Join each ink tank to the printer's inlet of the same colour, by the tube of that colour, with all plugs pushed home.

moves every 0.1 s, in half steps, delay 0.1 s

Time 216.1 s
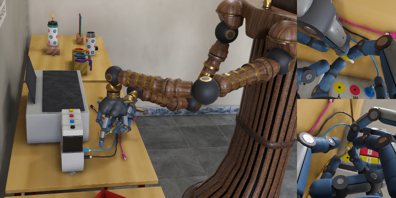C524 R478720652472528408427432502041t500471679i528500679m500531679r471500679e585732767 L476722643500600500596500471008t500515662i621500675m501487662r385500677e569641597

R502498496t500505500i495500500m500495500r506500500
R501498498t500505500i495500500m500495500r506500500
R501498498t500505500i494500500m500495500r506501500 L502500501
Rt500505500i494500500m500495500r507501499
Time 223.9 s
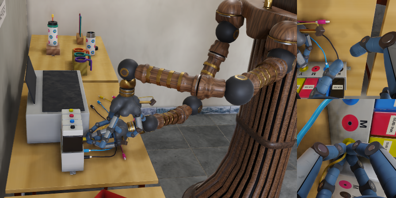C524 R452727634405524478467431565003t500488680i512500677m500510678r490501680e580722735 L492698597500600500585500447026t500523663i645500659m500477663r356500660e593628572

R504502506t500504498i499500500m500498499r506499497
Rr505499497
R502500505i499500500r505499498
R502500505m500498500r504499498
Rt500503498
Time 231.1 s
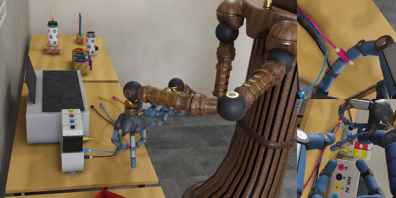C524 R516709664449528419430432521065t500458679i543500679m500542679r458500678e625737778 L496728620500600500599500512009t500514662i628500672m500485662r372500672e590646576

L492486512500536500500e484486510
L493486510500536500500e481484511
L491488509500534500500
L490490511500534500500
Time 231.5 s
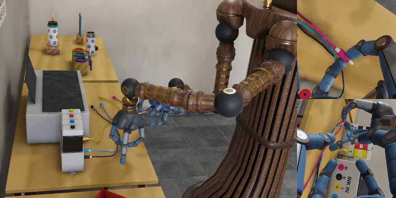C524 R516709664449528419430432521065t500458679i543500679m500542679r458500678e625737778 L494726622500600501599500484009t500514662i628500672m500485662r372500672e588643578

L490488511499534502500
L493488510499534502500
L493488510500532500500
L494490508500530500500e483488512
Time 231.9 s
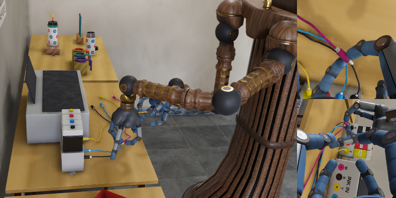C524 R516709664449528419430432521065t500458679i543500679m500542679r458500678e625737778 L492724624500600500592500462009t500514662i628500672m500485662r372500672e586642579

L494492508500524500500
L496494507500514500500
L500496504500506500500
hold
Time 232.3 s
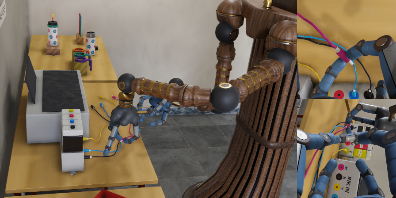C524 R516709664449528419430432521065t500458679i543500679m500542679r458500678e625737778 L491723625500600500585500448009t500514662i628500672m500485662r372500672e584640580

hold
hold
hold
R493504487t500505500i496500500m500496500r503500501
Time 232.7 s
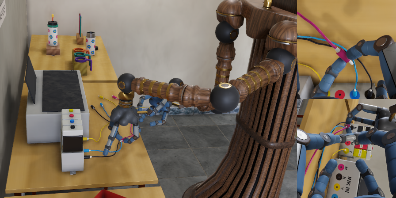C524 R516709664449528419430432521065t500458679i543500679m500542679r458500678e625737778 L491722625500600501585500448009t500514662i628500672m500485662r372500672e584640580

R480512470
R464520446t500505500i496500500m500496500r504500500 L502498501500502500500
R455526426t500505500i496500500m500496500r505500500
R450528417t500505500i496500500m500496500r505500500
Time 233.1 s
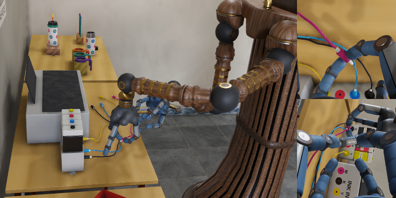C524 R508713652449528419430432521055t500464679i539500679m500538679r461500679e615737772 L491722625500600501585500447009t500514662i628500672m500485662r372500672e585640580

R449528418t500505500i496500500m500496500r505500500
R456524427t500505500i496500500m500495500r505500500
R464518439t500505500i496500500m500495500r505500500
R475512461t500505500i496500500m500495500r505500500
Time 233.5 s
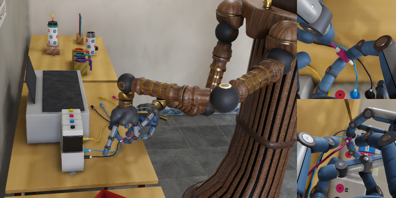C524 R498718637449528419430432521044t500470679i534500679m500534679r467500679e602735763 L491723625500600501585500447009t500514662i628500672m500485662r372500672e585640580

R488506480t500505500i495500500m500495500r506500500
R496502494t500505500i495500500m500495500r506500500
Rt500505500i495500500m500495500r506500500
Rt500505500i495500500m500495500r506500500
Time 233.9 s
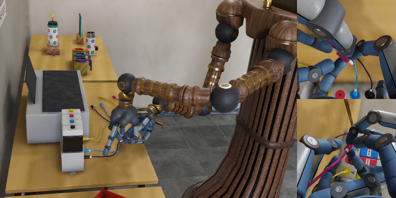C524 R496720632449528419430432521033t500476679i529500679m500528679r473500679e600735761 L491722625500600501585500447009t500514662i628500672m500485662r372500672e585640580

R500498500t500506500i495500500m500495500r506500500
Rt500506500i495500500m500495500r506500500
Rt500506500i495500500m500495500r506500500
R499500502t500506500i495500500m500495500r506500500
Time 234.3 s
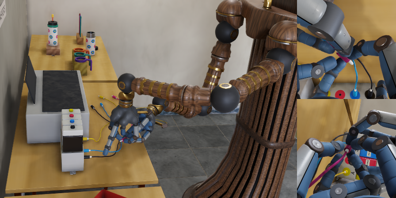C524 R495720632449528419430432521018t500483679i523500679m500522679r480500680e599735761 L491722625500600501585500447009t500514662i628500672m500485662r372500672e585640580

Rt500506500i495500500m500495500r507500500
Rt500506500i495500500m500494500r507500500
Rt500506500i494500500m500494500r507500499
R502498501t500501499i494500500m500494500r508500499
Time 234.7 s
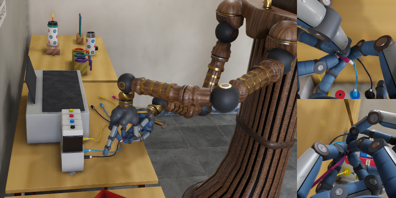C524 R495720631449528419430432521007t500489680i517500679m500516680r487500680e599735761 L491722625500600501585500447008t500513662i628500672m499485662r372500672e585640580

Ri494500500m500499499r509500500
Ri499500499r510500500
Rt500505498i495500497m500494497r509500497
Rt500509496i489500494m500488495r512500491 L502498505
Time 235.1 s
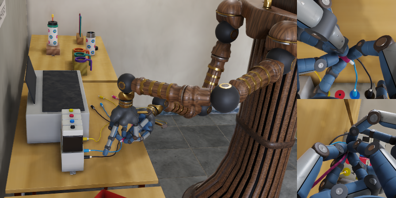C524 R495720632448528419430432521008t500488680i516500680m500515679r491500683e599735761 L491722624500600501585500447008t500514662i628500672m499485662r372500672e585640580

Rt500509496i488500494m500487495r512500490 Lt500497498m502505497r499500499
Rt500509495i487500493m500488493r512499490 Lt500499499i501500500m500502499r499500500
Rt500509495i487500493m500487493r514499491 L499498502t500501500m500499500
Rt500509495i486500492m500486492r515499490 L496496498t500501500r499500499
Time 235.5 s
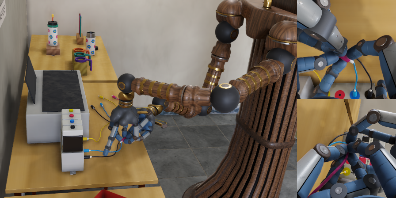C524 R495720632448528419430432521001t500491679i514500679m500512679r492501680e599735761 L491723624500600501585500447010t500514663i627500672m499485663r373500673e585640580

Rt500510494i485500491m500485491r516499490 L495492493t500502499i500500501m500498499
Rt500509495i487500492m501486492r515499491 L490484484t500502499i498500502m500497499r501500501
L486474475t500507499i504500498m500493500r496500498
L481456470t500506500i510500493r489500492
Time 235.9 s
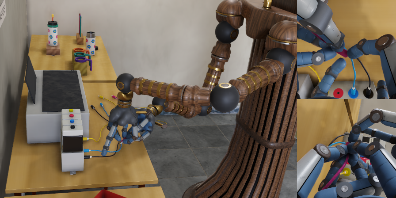C524 R495720631449528419430432521001t500492678i513500679m499512679r492501680e599735761 L488720621500600501585500447017t500518662i627500672m499482662r372500672e584639580

L480440468i508500494m501496501r491500494
L484428465i512500491r487500490e492458503
L490426462i510500491
R496498503500504500500 L503438450i509500492
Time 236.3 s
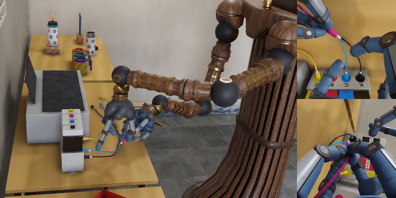C524 R495720631449528419430432521001t500492678i513500679m499512679r492501680e599734761 L484705612500600501585500447025t500522662i640500663m500478663r359500662e584630579

R489498499500508500500 L517456439i506500495r495500495
R479498494500516500500e492500494 L531472426e532486471
R471498492499526502500e487496478 L536486420r497500497e539490468
R465498489499532502500i486500492 L535490426r497500497
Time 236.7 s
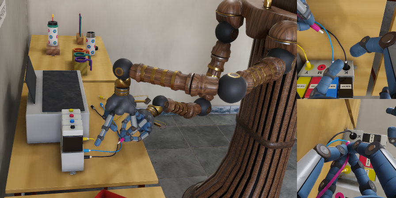C524 R490720630439527426433431529001t500492678i513500679m499512679r492501680e597734758 L490699596500600501585500447025t500522662i646500657m500478663r359500662e592627573

R462498487497536501500t500510494i484500491m501484491r517499489 L531492439r497500497
R458496490497536501500t500511494i482500490m501482490r519499488 L522494460
R458498490499536502500t500512493i482500489m501481489r520499487 L513496479r497500497
R456498489499538502500 L506496492r497500497
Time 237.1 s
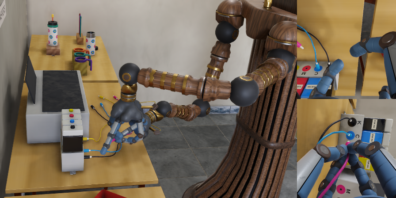C524 R481720628423526441442431545000t500492678i513500679m499512679r492501680e594731749 L494698586500600501585501447025t500522662i646500658m500478663r360500663e598627568

R457498487499538502500i482500489 Lr494500495
R455502486499536502500
R454510486499534502500 Lr492500493
R454516488499528502500 Lr497500497
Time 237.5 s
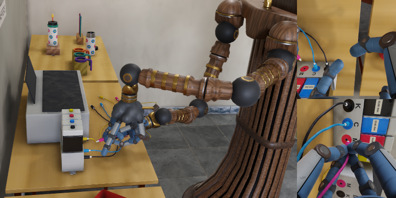C524 R469722625409525467460431560000t500492678i513500679m499512679r492501680e587725736 L495698585500600501585500447025t500522662i646500658m500478663r355500659e598627568

R460518491499522502500
R473514495500514500500
R486508497500508500500
R495504502t500510494i485500491m501484490r517499489
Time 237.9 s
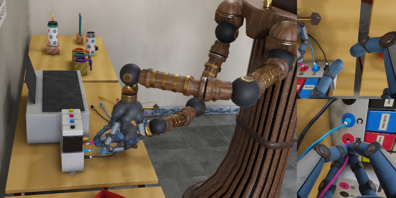C524 R462725623405524478468431565000t500492678i513500679m499512679r492501680e583720728 L495698585500600501585500447025t500522662i646500658m500478663r354500658e598627568

Rt500508495i487500493m501487492r514499491
hold
hold
R496498503
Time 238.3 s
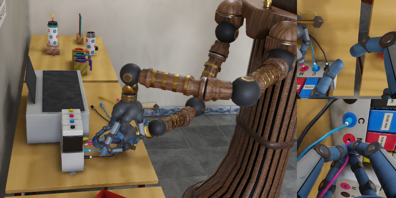C524 R462726623405524478468431565000t500492678i513500679m499512679r492501679e583720728 L495698585500600501585500447025t500522662i646500658m500478663r354500658e598627568

R490498502
R488498501
R487498500
R487500500
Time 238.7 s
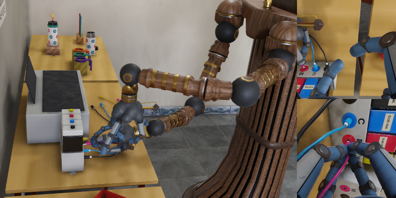C524 R458726623405524478468431565000t500492678i513500679m499512679r492501679e582719727 L495698585500600501585500447025t500522662i646500658m500478663r354500658e598627568

R490502502
R496504500
R494508499t500509495i486500492m501486492r515499491
R490510502t500510495i484500491m501484491r517499490
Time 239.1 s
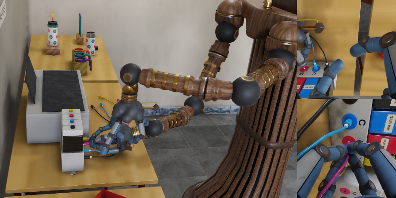C524 R458727622405523478468431565000t500492678i513500679m499512679r492501679e581718726 L495697585500600501585500447025t500522662i646500658m500478663r354500658e598627568

R486510502t500511494i483500490m501483490r518499489
R479508501t500512493i482500489m501482489r520499488
R479504503
R478504504r520500487
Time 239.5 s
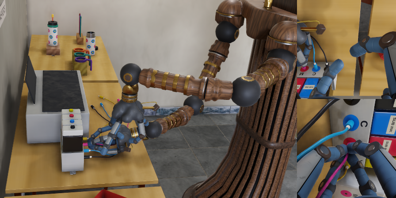C524 R456727622405523478468431565000t500492679i513500679m499511678r492500680e580717725 L495697585500600501585500447025t500522662i646500658m500478663r354500658e598627568

R476506504
hold
hold
hold
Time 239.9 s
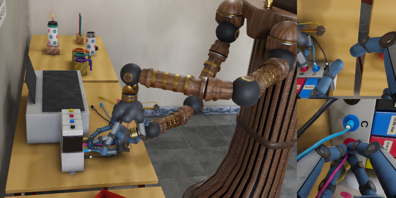C524 R455728622405522478468431565001t500491679i513499678m499511678r492500680e579717725 L495697585500600501585500447025t500522662i646500658m500478663r354500658e598627569

hold
R487502504t500510494i486501492m501486492r515500490
R488502505t500508496i490501495m501490495r512500493
R495502506t500506496i492501496m501492496r510500494
R498502508t500505497i494501497m501494497r508500495
R501502507t500504498i495500498m501495498r507500497
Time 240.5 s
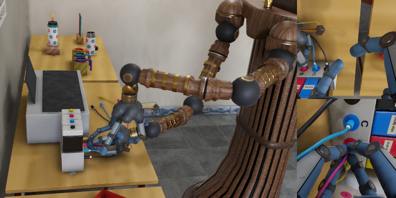C524 R456728622405523478468431565001t500490679i513499679m499512678r492500680e580717726 L495698585500600501585500447025t500522662i646500658m500478663r354500658e598627568

R504502506m501496498r506500497
Rt500504498i496501498r505500497
R502500505m500496498
Rt500503498m500497498
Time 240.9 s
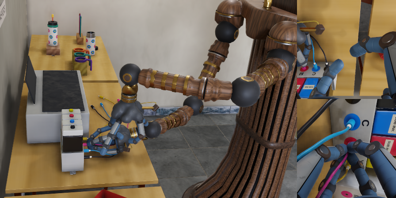C524 R456728622405523478468431565002t500490680i514500679m500512679r492500680e580718726 L495698585500600501585500447025t500522662i646500658m500478663r354500658e598627568

Rm500497499r504500498
Rt500502499i497500499m500498499r503500498
R504498506t500483504i515500503m500517504r483500504
Rt500448506i550500505m500552505r446500506
R506496505t500431501i564501502m500565502r426500501
R509494504t500437494i560501497m500561497r442500498
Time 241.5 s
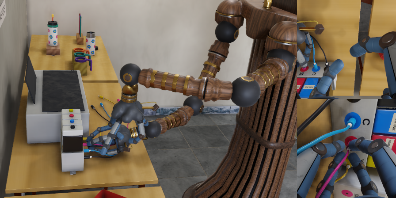C524 R456727623405523478468431565085t500448686i553500685m500552685r451500686e580718726 L495697585500600501585500447025t500522662i646500658m500478663r354500658e598627568

R513502505501500498500t500455489i537500494m500538494r464500494
R516510508t500463491r466496493
R521506511t500466492i507500498r468495492
R528498516t500469493r470494492
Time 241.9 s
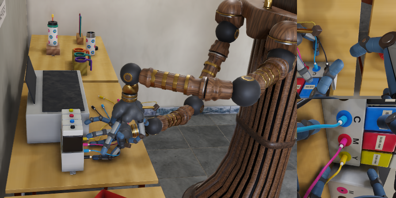C524 R458723624405523478468432566154t500415677i589500679m500589679r417504680e581718727 L495698585500600501585500447025t500522662i646500658m500478663r354500658e598627568

R536484527t500473494r476494493 L503498504501498503500
R540468540504496497500r483494495 L507496504506496505500
R540458554504490496500t500488498r490496497 L512496504512492511500e531514482
R534450566504484493500t500499501r505500502 L517496502518488513500
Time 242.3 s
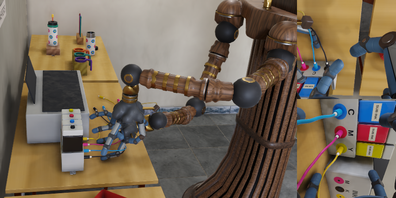C524 R464718630406525476466432564179t500391671i589500679m500590679r395498674e587724735 L495698585497600504586505449025t500522662i646500658m500478663r354500658e602628566

R528454581504478488500t500506504r513502505 L521496504523484516500
R525464593503474486500t500510505r515503505 L521498504528482521500
R522466594503472486500t500513505 L521500504528482521500
R519466595503472486500t500513504 L522500505528484521500
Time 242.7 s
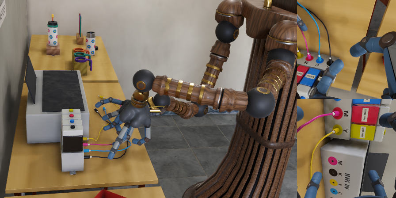C524 R472708650416535459446435553171t500400677i590500679m500590679r408500678e592730749 L499697586480595522590527465025t500522662i646500658m500478663r354500658e617638560

R518466597503470486500t500510502 L522500505528484521500e571560484
R521466596503470486500t500506501 L521502504529482519500e568560489
R521466596504470484500 L518500505527484518500
R520466593504472484500 L516500504521488515500
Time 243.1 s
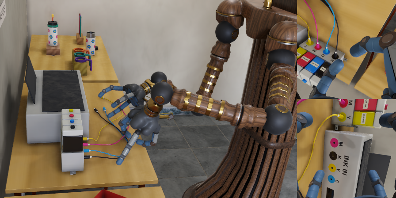C524 R476702668429544444431439540161t500410679i590500679m500590679r410500678e593733759 L502697587465586536588544482025t500522662i646500658m500478663r354500658e633651557

R518470585503474486500 L512500504514492512500
R517474573502476487500 L507500504510494507500
R511480555501484489500
R505488534501490494500 L503498504
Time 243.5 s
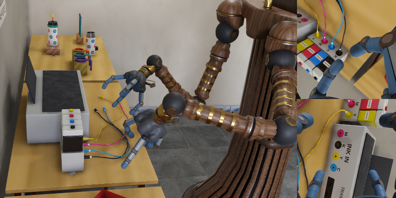C524 R481695686446551433419446524160t500410679i590500679m500590679r410500678e588732762 L504697587456579542585552492025t500522662i646500658m500478663r354500658e639658557

R501496516
hold
R501498503501500498500
hold
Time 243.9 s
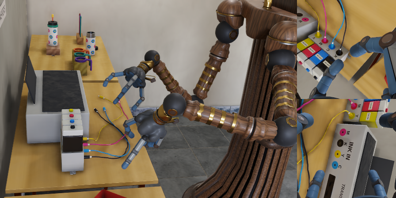C524 R481695687448552432418447522160t500410679i590500679m500590679r410500678e587732762 L504697587456579542585551492025t500522662i646500658m500478663r354500658e639658557

hold
hold
hold
Lt500504503i498500501m500496503r501500501
Lt500522514i490500508m500478514r510500508
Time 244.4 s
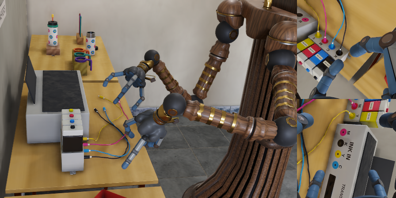C524 R481695687449552432418447522160t500410679i590500679m500590679r410500678e586732762 L504697587456579542585551492029t500525664i644500659m500476664r355500658e639658557

Lt500554521i478500515m500451520r522500516
Lt500570514i470500517m500431514r531500518
Lt500557503i473500514m500437503r527500514
Lt500538495m500457496
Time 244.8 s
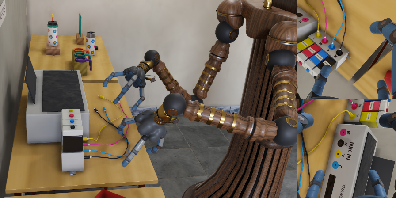C524 R481695687449552432418447522160t500410679i590500679m500590679r410500678e586732762 L504697587456579542585551492161t500592683i617500676m500412683r383500676e639658557

Lm500478496
Lt500508498
hold
Ri501500500r499500500
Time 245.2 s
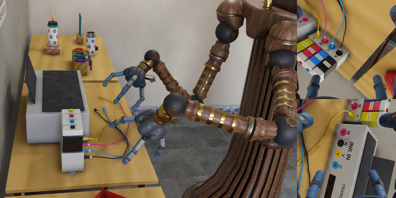C524 R481695687449552432418447522160t500410679i590500679m500590679r410500678e586732762 L504697587456579542585551492195t500610679i610500679m500390679r390500679e639658557

Rt500496501i513500499m500504501r488500500
Rt500489501i533500493m500511501r468500494
Rt500485501i540500489m500516501r460500488
Rt500485499i536500485m500515499r465500485
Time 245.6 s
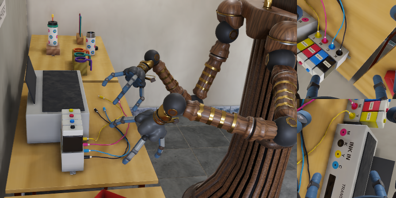C524 R481695687449552432418447522182t500399680i618500674m500601680r382500674e586732762 L504697587456579542585551492195t500610679i610500679m500390679r390500679e639658557

Ri523500487m500509499r477500487
Rt500494499i513500491
Rt500499500i509500493r492500494
Ri506500495r494500495
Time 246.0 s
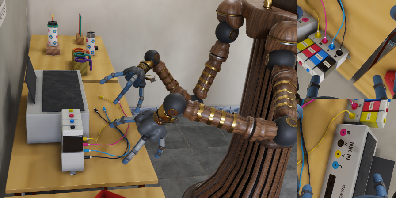C524 R481695687449552432418447522195t500390679i643500660m500610679r358500661e586732762 L504697587456579542585551492195t500610679i610500679m500390679r390500679e639658557

Rt500497498m500497500r495500496
Rt500517506m500484505
Rt500524507
Rt500524507m500484504
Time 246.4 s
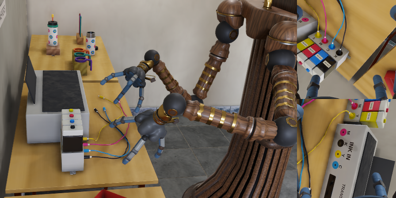C524 R481695687449552432418447522176t500403684i646500658m500599682r354500657e586732762 L504697587456579542585551492195t500610679i610500679m500390679r390500679e639658557

Rt500525504m500484503
Rt500525503m500484503
Rt500525502m500484502
Rt500523499m500484501
